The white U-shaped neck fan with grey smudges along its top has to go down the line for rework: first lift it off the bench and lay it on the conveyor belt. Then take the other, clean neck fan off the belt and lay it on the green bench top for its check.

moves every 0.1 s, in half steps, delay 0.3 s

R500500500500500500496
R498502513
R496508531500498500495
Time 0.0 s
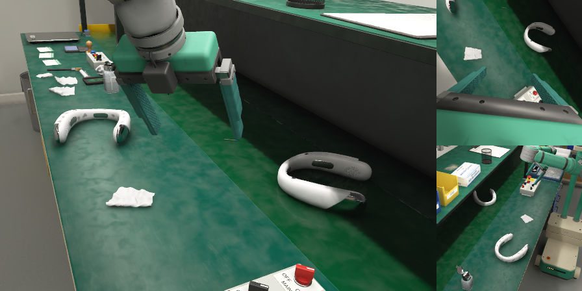C527 R494564389524586545596487474128e454479448

R492516558503496501500
R490520582503496501496
R485522596503496501500
R480524600503494503495
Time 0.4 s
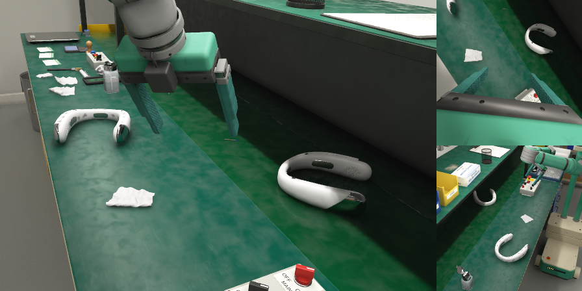C527 R494566393524586545596487475119e451480450

R477524599505494502500
R471524599504494501495e411500531
R466524598504494501500e407498526
R464522597504494501496e410500521
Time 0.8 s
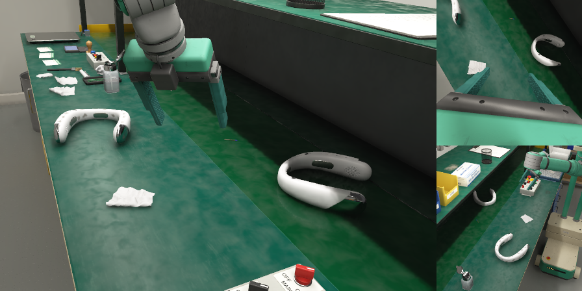C527 R490571414520585548597490478110e433482460

R458522593505492502500e410502516
R454522592503492503495e411502512
R448524590503494503500e410500508
R446522588504494501496e412500503
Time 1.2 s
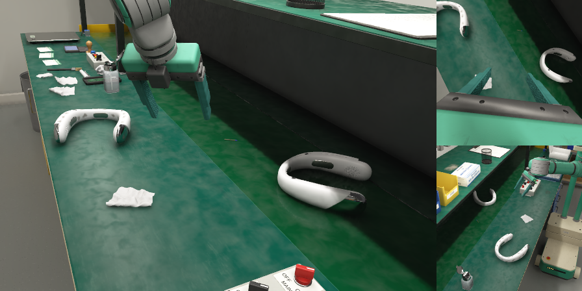C527 R483576436517584552598491483101e413482466

R443522585504494501500e415500500
R438522583505494502500e416500495
R434522580505494502500e419500492
R431522577504494501500e420500489
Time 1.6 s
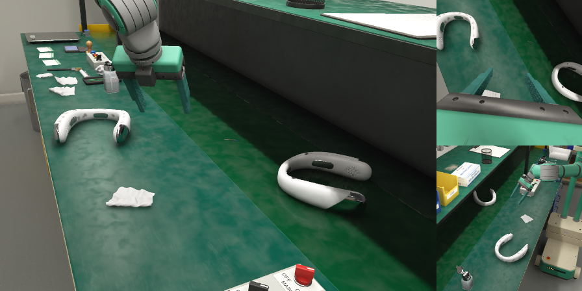C527 R472581456513583555599493487092e393482468

R428520573504494501500e421500487
R425520572503492503500e425502484
R422522569503492503500e428502481
R418522564505494502500e429500478
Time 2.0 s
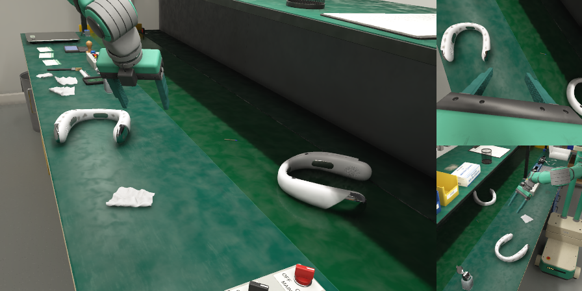C527 R457587473509581558599495492092e375482467

R417520560505494502500e430500475
R416522557503494501500e431502473
R411522554503494501500e426512470
R409520550505494502500e414536464
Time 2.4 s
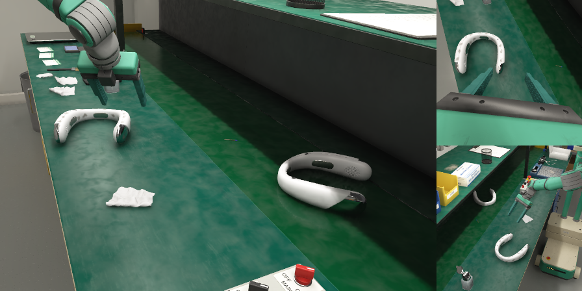C527 R440591489505580560600497496092e359483463

R407522545505494502500
R404522541505492502500
R405520537505492502500e440506461
R406520535503494501500e446500461
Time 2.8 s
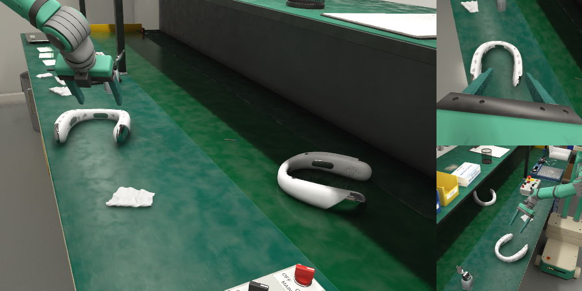C527 R421596500501578562600498501092e342486456

R419516528503496501500e454500465
R438512522503496501500e460512469
R463508511e469518479
R487502505e486512490
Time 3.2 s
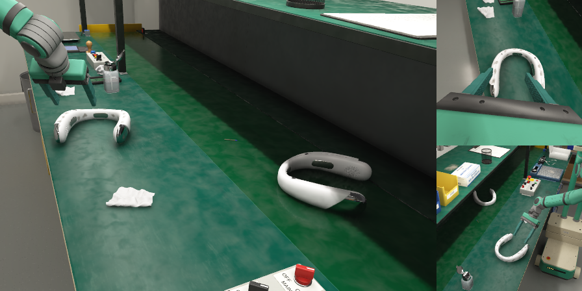C527 R400601509497576564600499506092e328489448

hold
hold
R498502501
R490514501
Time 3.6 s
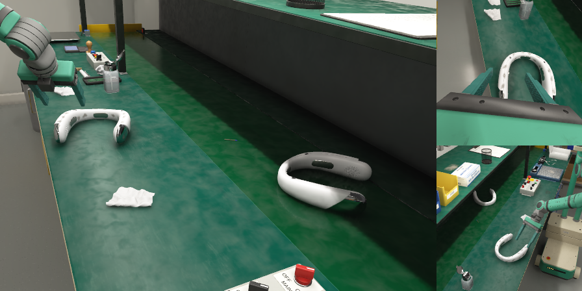C527 R394602511496576565600500507092e321491443

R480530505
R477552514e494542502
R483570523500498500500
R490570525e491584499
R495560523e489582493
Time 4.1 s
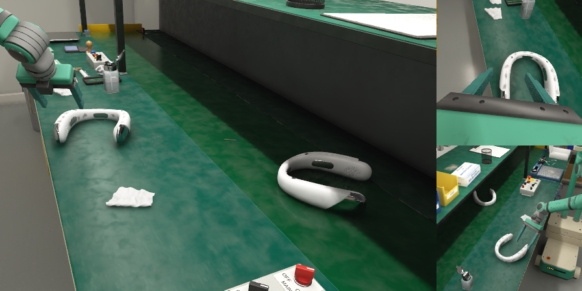C527 R391606511495576565600500507092e320494442

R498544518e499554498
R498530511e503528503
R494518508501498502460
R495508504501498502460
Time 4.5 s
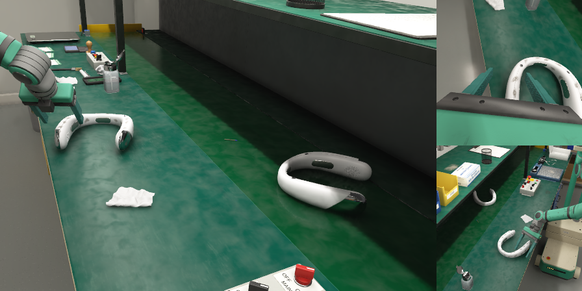C527 R389620517495576565600500508092e319510443

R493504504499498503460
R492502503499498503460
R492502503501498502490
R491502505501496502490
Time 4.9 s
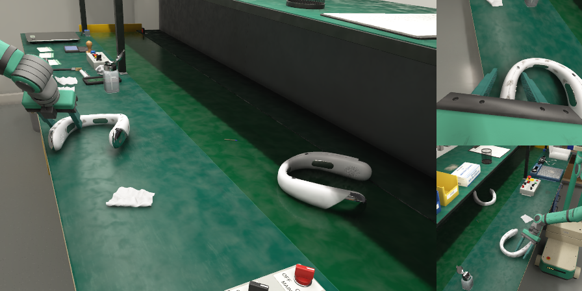C527 R390624518496575565600499507054e319514442

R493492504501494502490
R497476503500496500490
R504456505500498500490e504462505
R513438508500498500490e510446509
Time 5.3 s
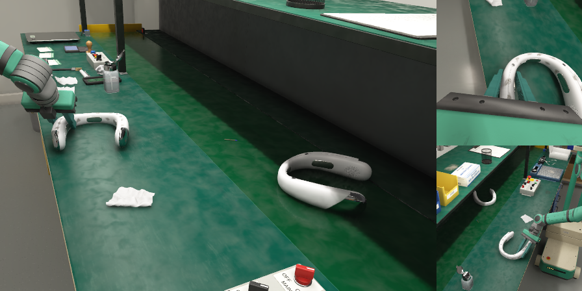C527 R389624518496576565600500506036e319514442

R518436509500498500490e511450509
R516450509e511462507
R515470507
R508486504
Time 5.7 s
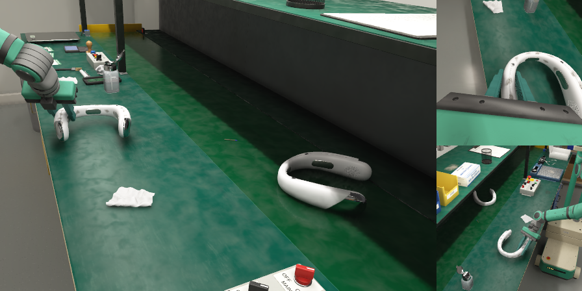C527 R390616519495576565600500508034e320507443

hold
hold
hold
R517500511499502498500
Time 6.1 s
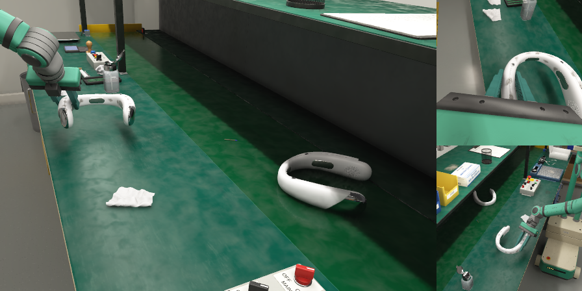C527 R393608520494576565600501508034e322501445

R538500523499504498500
R562498538499506498500e544504536
R576498548501510497500e557504544
R585498555501512497500e562506544
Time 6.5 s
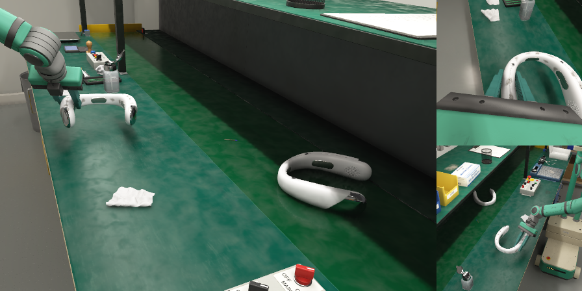C527 R395609522495576565600501507034e322501446

R587498555501512497500e563510542
R589496556501512497500e566510539
R588496554499510498500e567510536
R588498554499510496500e569512533
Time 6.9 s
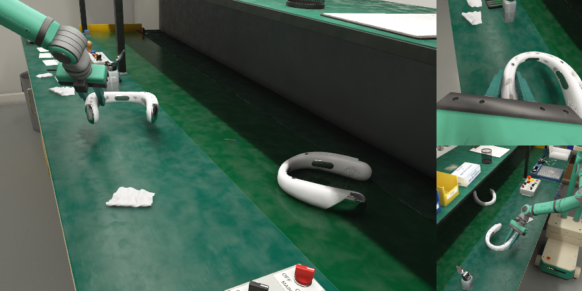C527 R412609533499576565600501500034e335503455

R587498555501512497500e570512531
R587496557501512497500e570512526
R589496556501512497500e574514525
R587496555501512497500e576514523
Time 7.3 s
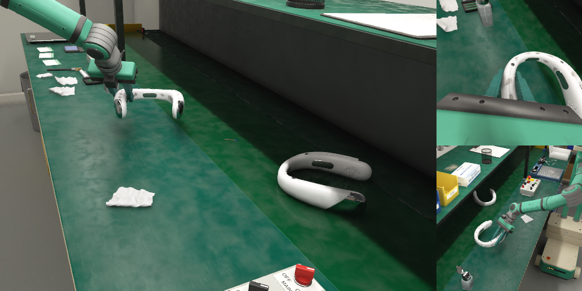C527 R431609545505576565600500492034e351504463

R587498555501512497500
R587498555499512498500
R587498555499510498500
R587496555501510497500e590522509
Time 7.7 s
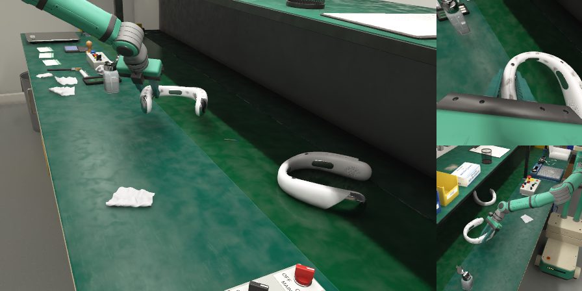C527 R451608557510576564599501483034e368507468

R587498555501512497500e592524504
R585504555501512497500
R582516554501510497500
R571536545501510497500
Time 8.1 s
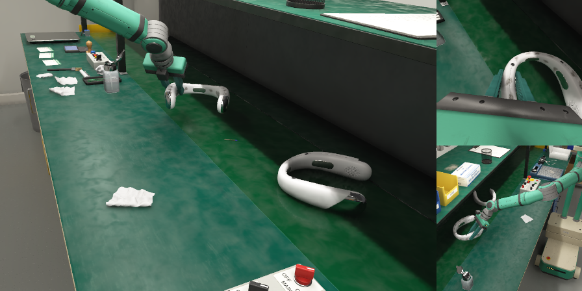C527 R471608569516576563597500475034e387512471

R555552536501508497500
R529554522
R511546509
R502534506502500499500
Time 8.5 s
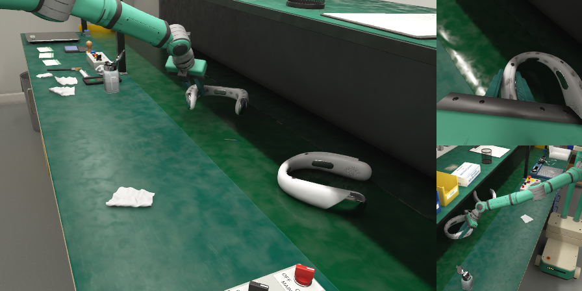C527 R487614579521576561595500468034e410523469

R503524501
R501512502
hold
hold
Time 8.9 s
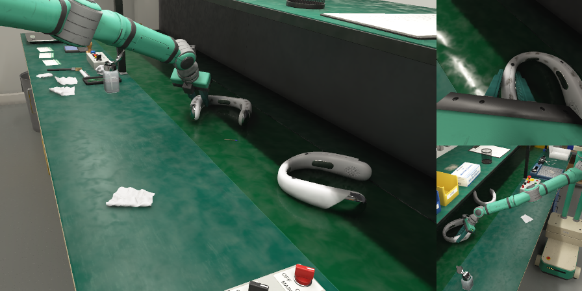C527 R491624582522575562594500467034e422535464

hold
R497504497497500503540
R499504496497500503540
R499502498499500503540
R500498500501500502511
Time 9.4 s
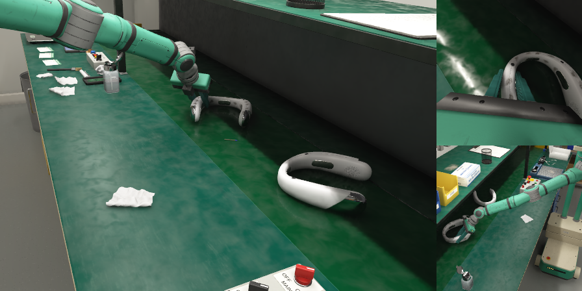C527 R491624582523575562594499467034e423537463

hold
hold
hold
hold
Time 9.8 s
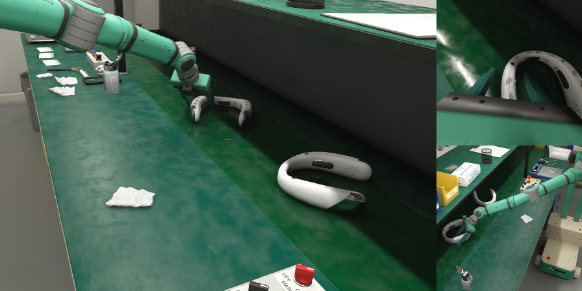C527 R491625582522576562594500467081e424537463

R499478496
R496456489
R498434475
R507424458498504501511
R518432437498508501500
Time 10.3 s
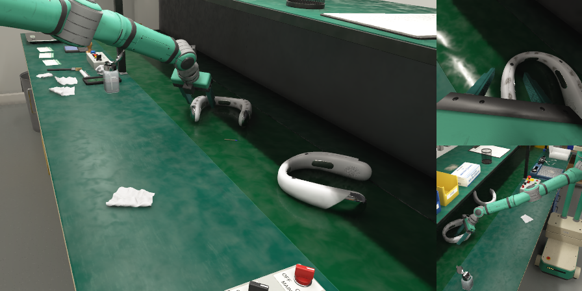C527 R491622581522575562594500467081e422535464

R533454419496510501500
R547478410496512501500e479450505
R555494407496512501500e494466502
R557502406496512501500e500478500
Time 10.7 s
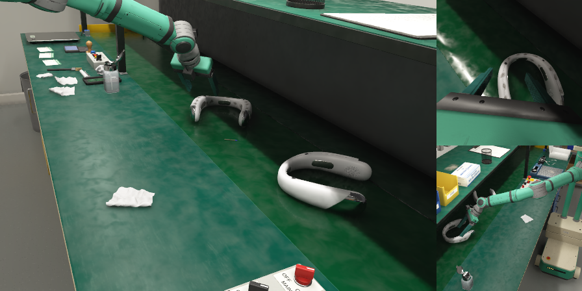C527 R493607570524576561593501463092e408518470

R557502406498512501500e504484501
R555502407498512501500e508486499
R555502407496512501500e512488498
R555500407496512501500e516492499
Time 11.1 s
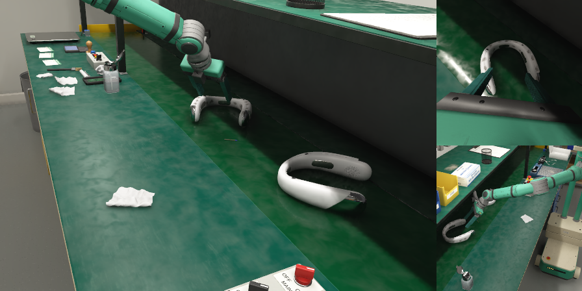C527 R504606550528577558589501455092e405510471

R555500407498512501500e520494497
R555502407498512501500e526494495
R553502410496512501500e528496497
R553502410496512501500e532498495
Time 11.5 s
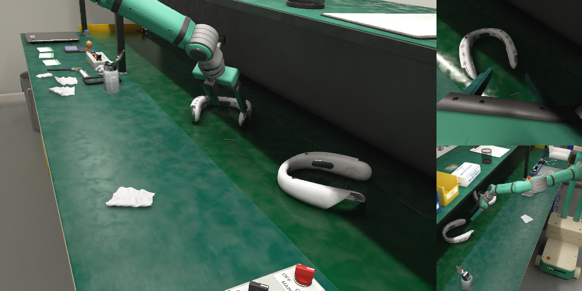C527 R516606529532578554585501448092e408508470

R553502408498512501500e535498492
R555502407498512501500e539500491
R555502407496512501500e541502490
R555502407498512501500e543502489
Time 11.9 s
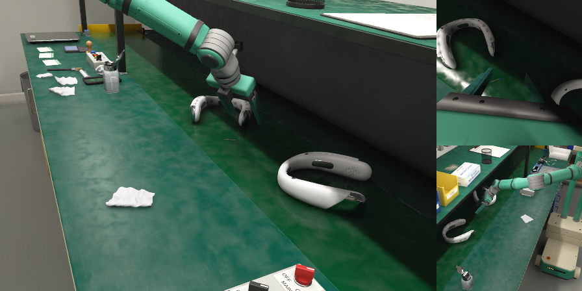C527 R528606509536579549580501440092e414507469

R553502408498512501500e546504486
R552502410498512501500e546504486
R550500413498512501500e547504484
R540500431498508501500
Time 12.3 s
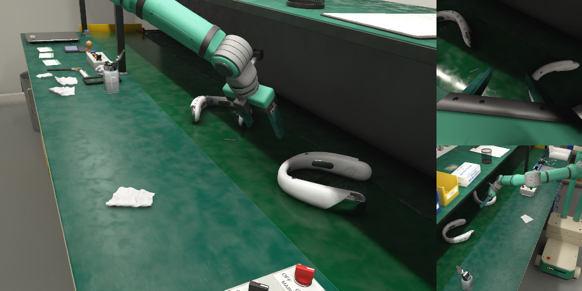C527 R539607488540580545574500433092e423507467

R528502452498504501500
R513500476
R505500490500502500500
R500500500
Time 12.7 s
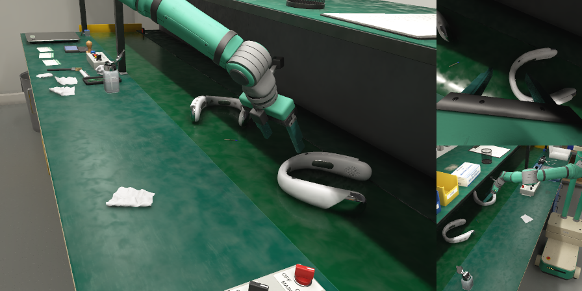C527 R549607471543580541569500428092e433508464

hold
hold
hold
R503512503
R507530508
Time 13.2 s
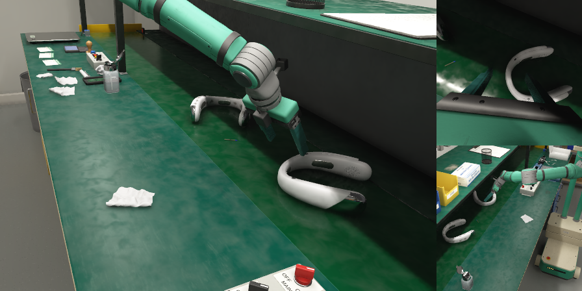C527 R550607469543581541569500427092e435509463

R513548513e518532492
R517558518e521538488
R518558515e519540489
R513548513
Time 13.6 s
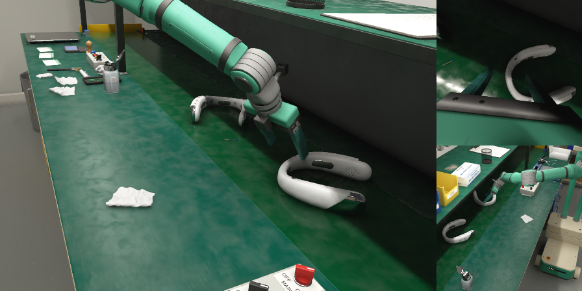C527 R551612470543581541569500427092e435511462

R510534509
R506522506
R503512503
hold
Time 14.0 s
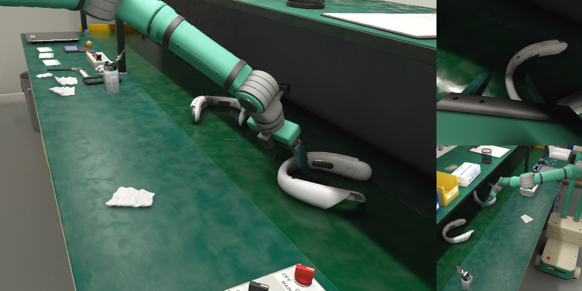C527 R554623474543581541569500427092e440519460

hold
R500498500500500500460
R500498500500500500460
R500500500500500500460
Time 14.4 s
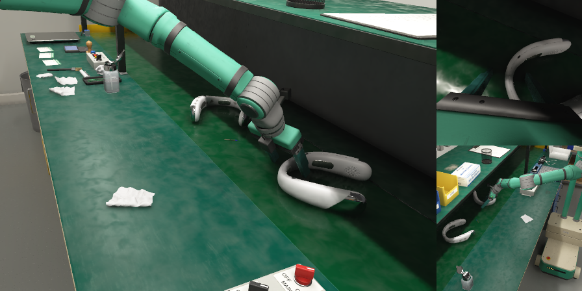C527 R555626474543581541569500427092e441522459

R500500500500500500460
R500500500500500500460
R498498501500500500476
R500496500
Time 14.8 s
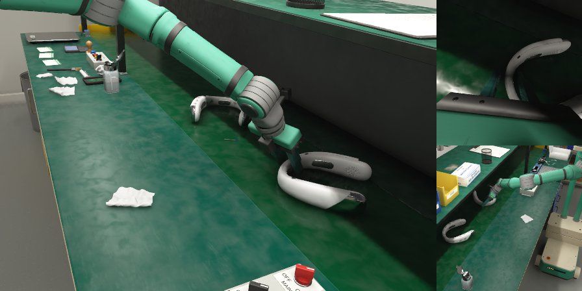C527 R555626474543581541569500427032e441522459

R500484500
R498466501
R491446503
R482434504e474450515
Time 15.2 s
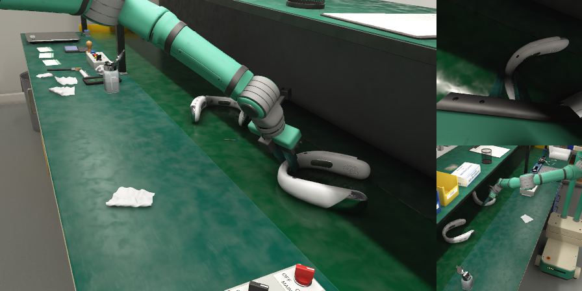C527 R555625474542581541569501427023e441522459

R480442503e475454515
R482460502e478470510
R490480501e487486506
hold
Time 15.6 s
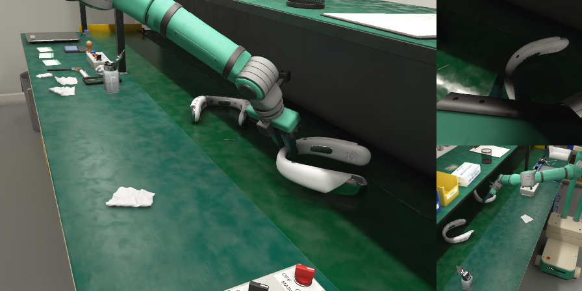C527 R553613475543581541568501427023e438514461

hold
hold
R478498503497498497500
R454498507497496497500
R427496517499492498500
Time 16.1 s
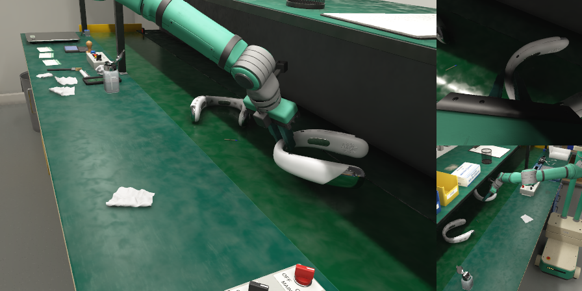C527 R551610475542581541569501427023e435510463

R407498519500490500500e429486522
R393498522499488498500e419484522
R393498522497488499500e415486519
R393498522498488501500e416488514
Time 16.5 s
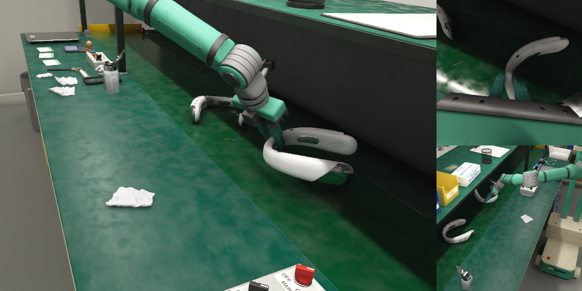C527 R542610477542581542571500430023e427509466

R393498522498486501500e415490510
R393498522499486498500e413492507
R393498522499488498500
R393496522500488500500
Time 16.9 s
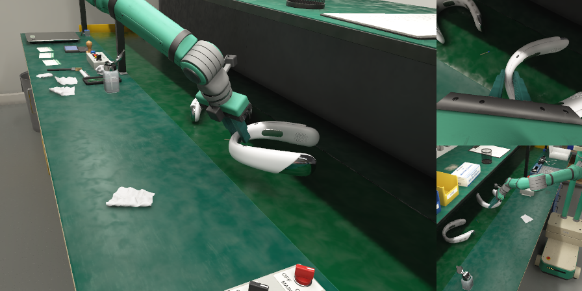C527 R518610482538581545577500436023e409506470

R391498523498486501500e414486496
R393498522498486501500e415484491
R393498522499488498500e413488486
R393498522499488498500e411488482
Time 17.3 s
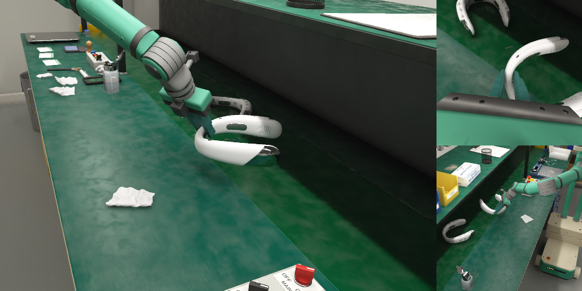C527 R495609487533580549583500444023e388504471

R393498522500488500500e413486479
R393496522500488500500e415486474
R393498520499488498500e414486471
R393498522499486498500e416486465
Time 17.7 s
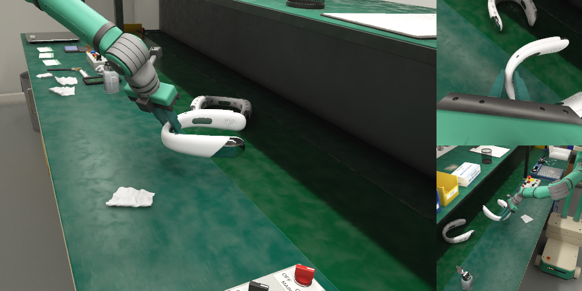C527 R471609492528581552588500452023e369501469

R393498522499486498500e419486462
R395502521499488498500e422488459
R396512519500488500500e414516453
R408532517500488500500e417552455
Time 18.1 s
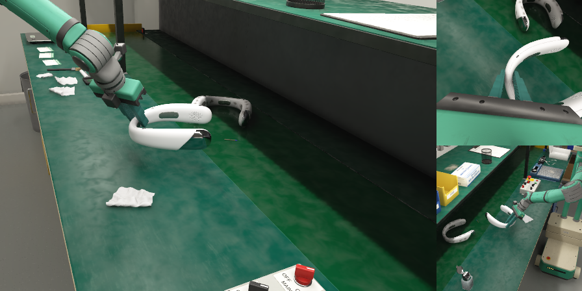C527 R447609497523581554592500461023e350498462

R425552515499490498500e428578457
R455554509e450584464
R480546503e474568479
R494536502
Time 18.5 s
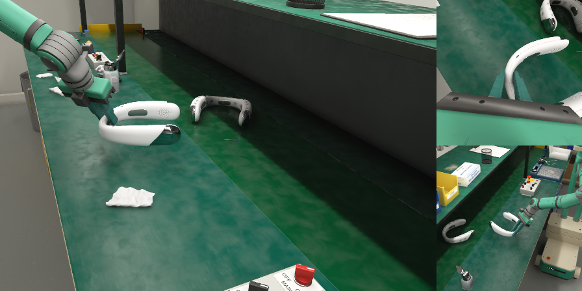C527 R425612502518581556595500469023e333501453

R498526501
R499512498
hold
hold
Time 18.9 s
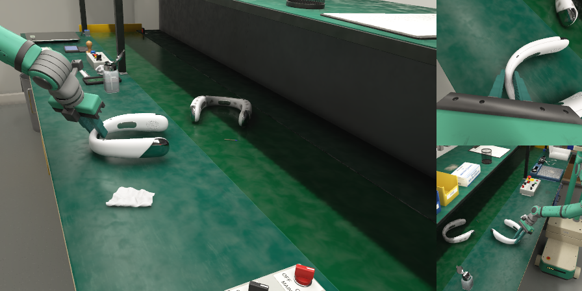C527 R419623504517581556596500471023e326515448

hold
R500500500500500500540
R500500500500500500540
R500500500500500500534
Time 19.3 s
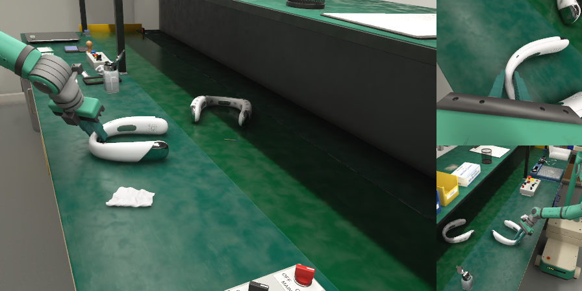C527 R419625503517581556596500471023e326516448

hold
hold
hold
R499492498
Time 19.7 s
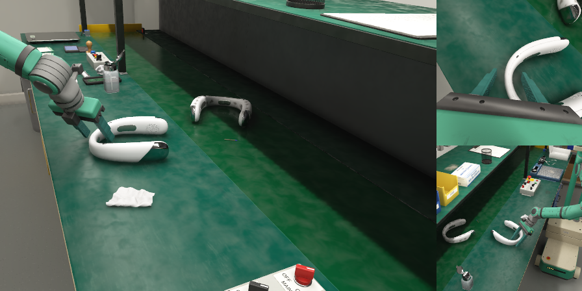C527 R419625503516581556596501471069e326516448

R498476494
R497452486e490462495
R495432479e486442490
R490422470e482432485
R489418462e480428479
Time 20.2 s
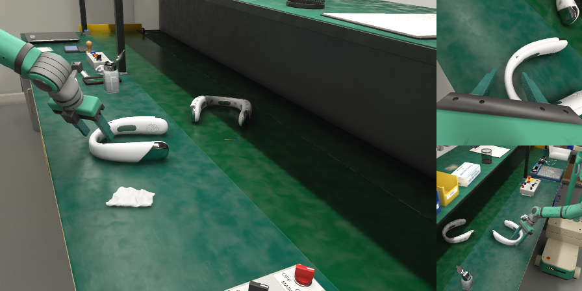C527 R418623503517581556596500471069e325515448

R489420455e479430476
R486426454e479434471
R488440458e482444472
R491456467e488458479
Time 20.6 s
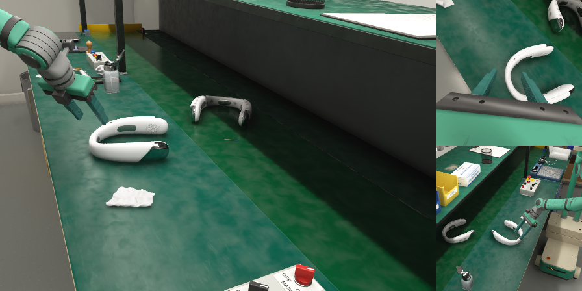C527 R417606496517581556596500471069e321501444

R495472480e494474487
R497490492e498488494
R499498498e499496498
hold
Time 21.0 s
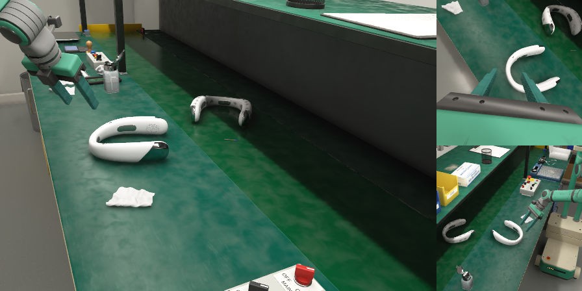C527 R414593487517581557596500471069e317489439

hold
hold
hold
hold
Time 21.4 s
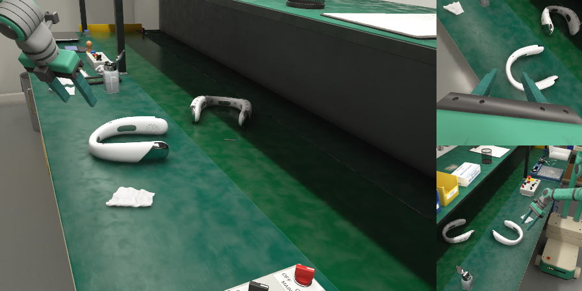C527 R414591486517581556596500471069e317487438

hold
hold
hold
hold
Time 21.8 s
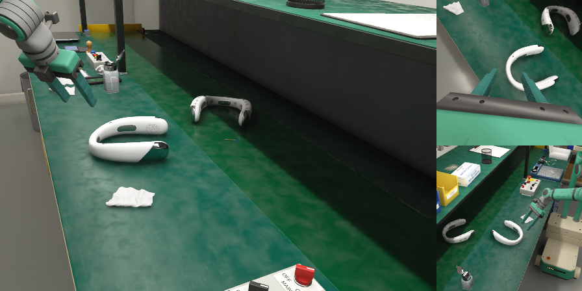C527 R414591486517581556596500471069e317487438

hold
hold
hold
hold
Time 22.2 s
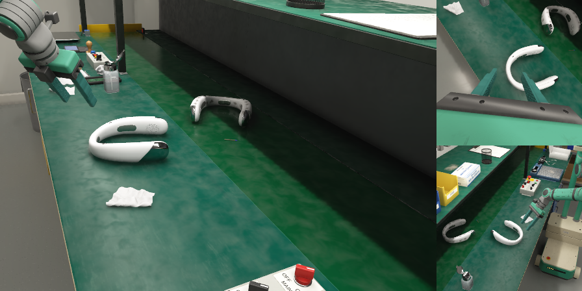C527 R414591486517581556596500471069e317487438

done
